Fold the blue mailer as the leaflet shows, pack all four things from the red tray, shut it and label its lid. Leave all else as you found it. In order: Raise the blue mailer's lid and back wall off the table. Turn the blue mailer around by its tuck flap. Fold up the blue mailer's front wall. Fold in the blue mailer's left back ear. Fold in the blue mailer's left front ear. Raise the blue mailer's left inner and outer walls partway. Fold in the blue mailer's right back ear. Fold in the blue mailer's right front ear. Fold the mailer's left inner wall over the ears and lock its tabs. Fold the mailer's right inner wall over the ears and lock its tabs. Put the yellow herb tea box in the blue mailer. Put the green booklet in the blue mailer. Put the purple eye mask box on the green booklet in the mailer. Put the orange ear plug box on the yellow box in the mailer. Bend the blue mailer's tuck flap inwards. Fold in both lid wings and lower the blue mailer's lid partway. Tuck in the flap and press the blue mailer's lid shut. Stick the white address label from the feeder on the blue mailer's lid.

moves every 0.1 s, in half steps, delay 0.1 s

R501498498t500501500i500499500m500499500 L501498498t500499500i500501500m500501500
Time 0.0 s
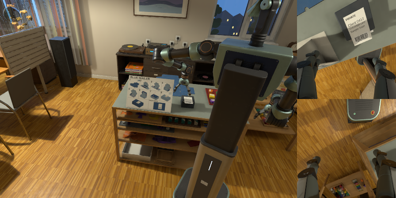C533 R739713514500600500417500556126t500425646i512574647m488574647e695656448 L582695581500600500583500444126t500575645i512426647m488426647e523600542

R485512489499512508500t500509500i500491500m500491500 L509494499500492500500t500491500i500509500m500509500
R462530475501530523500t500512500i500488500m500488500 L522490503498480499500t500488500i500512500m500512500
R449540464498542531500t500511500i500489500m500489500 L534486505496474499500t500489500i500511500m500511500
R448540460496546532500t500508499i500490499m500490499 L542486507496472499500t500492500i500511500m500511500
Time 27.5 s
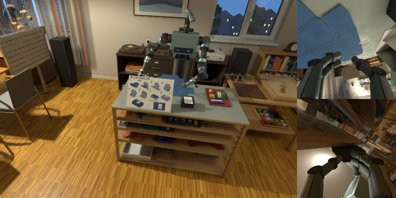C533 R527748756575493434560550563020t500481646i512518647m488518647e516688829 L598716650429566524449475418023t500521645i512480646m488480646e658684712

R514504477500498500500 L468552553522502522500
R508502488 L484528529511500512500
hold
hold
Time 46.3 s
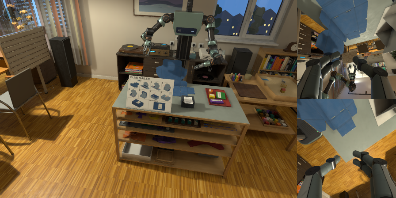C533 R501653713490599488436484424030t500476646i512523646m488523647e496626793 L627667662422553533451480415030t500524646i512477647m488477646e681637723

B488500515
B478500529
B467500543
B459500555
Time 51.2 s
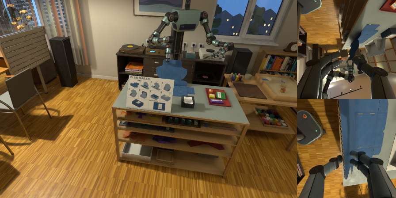C533 R561675724498599486486486402012t500485646i512515646m488514647e520633797 L697667748416553485505480402030t500524646i512477647m488477646e710637828

Rt500505500i500495500m500494500
Rt500505500i500495500m500494500
Rt500505500i500495500m500494500
Rt500505500i500495500m500495500
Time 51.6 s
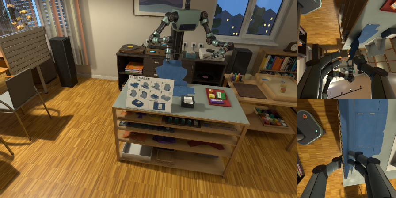C533 R561675724498599487486486402002t500490646i512510647m488509647e520633797 L697667748416553485505480402030t500524646i512477647m488477646e710637828

Rt500500499i500495500m500499499
Rt500506497i500497498m500494497
Rt500518491i500489494m500485493
Rt500528484i500482490m500478489
Rt500530481i500479489m500476487
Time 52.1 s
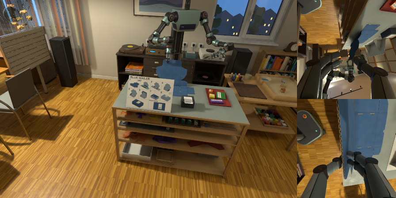C533 R561675724498599486486486402000t500491646i512507646m488507647e520633797 L697667748416553485505480402030t500524646i512477647m488477646e710637828

hold
hold
R479490501504484499500t500528482
R460484500511468499500
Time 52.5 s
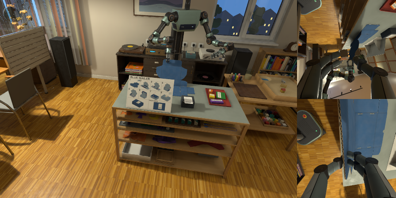C533 R561675724498599486486486402000t500493645i512507646m488507647e520633797 L697667748416553485505480402030t500524646i512477647m488477646e710637828

R456482498511462499500
R463484498511462499500
R471488499510462501500
R477490499508462502500
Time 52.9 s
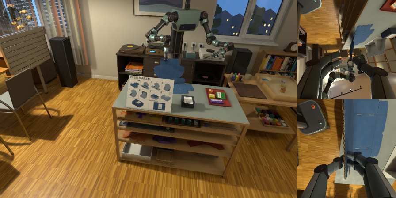C533 R553672723501600493512493401000t500493645i512507646m488506646e510622794 L697667748416553485505480402030t500524646i512477647m488477646e710637828

R483490501506462502500
R485492501506464502500
R486494504504462501500
R488496505502462501500
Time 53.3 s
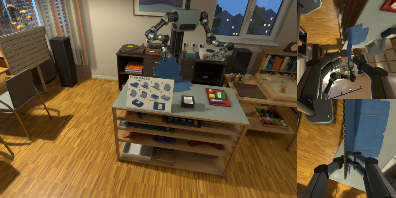C533 R549670722501600499542499409000t500493645i512507646m488506646e508618792 L697667748416553485505480402030t500524646i512477647m488477646e710637828

R489496503501464503500
R489496501501462503500
R490498497500462500500
R492498493500462500500
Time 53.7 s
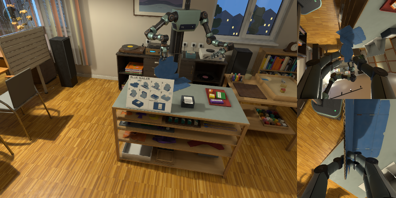C533 R546670722500600500563500422000t500493645i512507646m488506646e507617791 L697667748416553485505480402030t500524646i512477647m488477646e710637828

R494498487500462500500
R495498482500464500500i500478488
R497496476500464500500
R499496472499462502500
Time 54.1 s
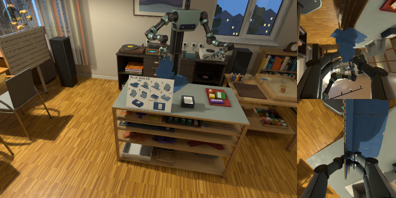C533 R545670719500600500582500443000t500493645i512507646m488506646e509619790 L697667748416553485505480402030t500524646i512477647m488477646e710637828

R502498469499462502500
R505498466500462500500
R507498465500462500500
R509498465499462502500
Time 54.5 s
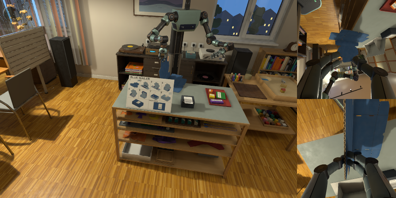C533 R545670711500600501595500468000t500493645i512507646m488506646e516624785 L697667748416553485505480402030t500524646i512477647m488477646e710637828

R511496466499462502500
R514496464500462500500
R517498468500462500500
R521498469497462501500
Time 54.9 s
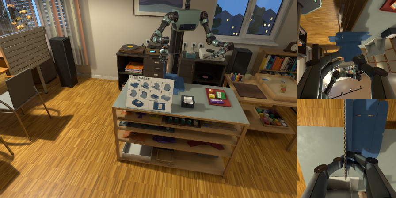C533 R547670703500600501600500496000t500493645i512507646m488506646e526627778 L697667748416553485505480402030t500524646i512477647m488477646e710637828

R522496471497464501500
R524496472500462500500
R527498475500462500500
R531498476500462500500
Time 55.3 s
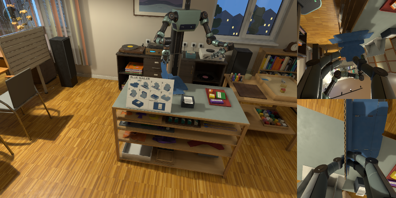C533 R552670696500600500597500524000t500493645i512507646m488506646e535628772 L697667748416553485505480402030t500524646i512477647m488477646e710637828

R532498479499462502500
R531496481499462502500
R533496483498462499500
R533496488498464499500
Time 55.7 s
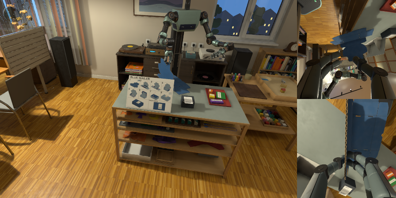C533 R559670691500600501586500550000t500493645i512507646m488506646e545628767 L697667748416553485505480402030t500524646i512477647m488477646e710637828

R537498491500462500500
R537498491499462502500i500477487m500478488
R540498492499462502500
R542496495498464499500
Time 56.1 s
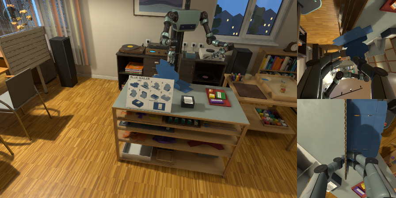C533 R568670687499600500566500575000t500493645i512507646m488506646e554628764 L697667748416553485505480402030t500524646i512477647m488477646e710637828

R539498498500464500500
R538498500500462500500
R541498505500462500500
R540498507498462499500
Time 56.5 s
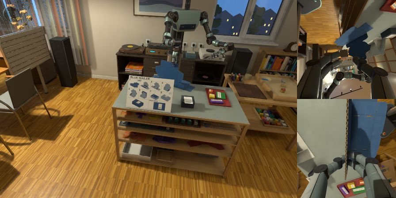C533 R575670686500600500547500588000t500493645i512507646m488506646e559628763 L697667748416553485505480402030t500524646i512477647m488477646e710637828

R540496507498462499500
R537496510500464500500
R523496507500478500500
hold
